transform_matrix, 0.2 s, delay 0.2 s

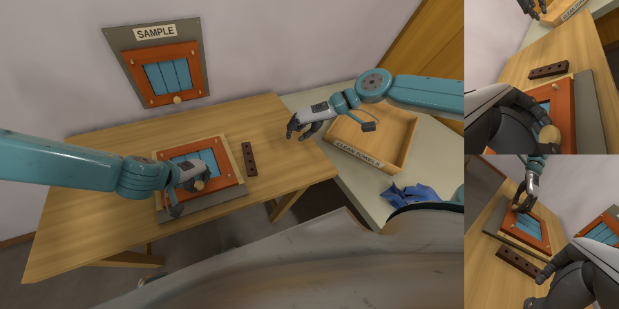R 390 -338 987, 6 13 -99, 41 90 14, 13, tips 15 27 125, 15 67 126, 6 43 74. L 361 3 924, 0 0 -100, -58 81 1, 23, tips 16 -27 124, 24 -65 125, 6 -65 124. Base. Camera 119 -23 1403, 54 -19 -82, -33 -94 0
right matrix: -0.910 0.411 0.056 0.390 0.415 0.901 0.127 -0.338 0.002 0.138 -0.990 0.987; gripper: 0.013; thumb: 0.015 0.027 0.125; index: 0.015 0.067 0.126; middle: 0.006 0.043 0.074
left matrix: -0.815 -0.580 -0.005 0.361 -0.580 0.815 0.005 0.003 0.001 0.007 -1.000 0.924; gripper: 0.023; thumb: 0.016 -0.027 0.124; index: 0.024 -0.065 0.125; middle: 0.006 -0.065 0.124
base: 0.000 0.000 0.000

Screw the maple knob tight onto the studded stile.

right matrix: -0.910 0.412 0.055 0.390 0.415 0.901 0.127 -0.338 0.003 0.138 -0.990 0.986; middle: 0.006 0.043 0.073
left matrix: -0.988 0.152 -0.004 0.362 0.152 0.988 0.000 0.001 0.004 0.000 -1.000 0.924; gripper: 0.008; thumb: 0.017 -0.045 0.119; index: 0.022 -0.058 0.124; middle: 0.006 -0.059 0.122
